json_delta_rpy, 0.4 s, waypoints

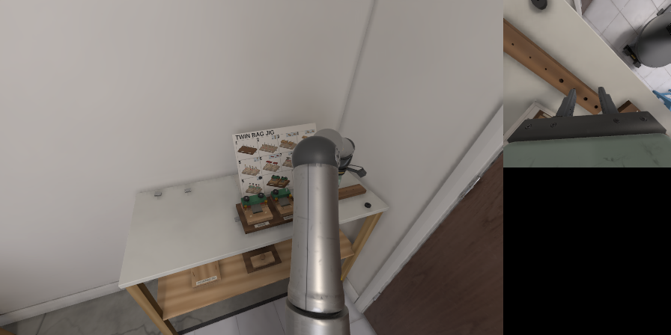R 516 -390 74, -1 0 -100, -72 69 1, 42. Base. Camera 16 123 678, 77 -25 -59, -31 -95 0

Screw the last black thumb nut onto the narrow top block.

{"arm": {"position": {"x": -45.4, "y": -121.9, "z": -19.7}, "rotation": {"roll": 0.1, "pitch": -0.3, "yaw": 24.7}}}
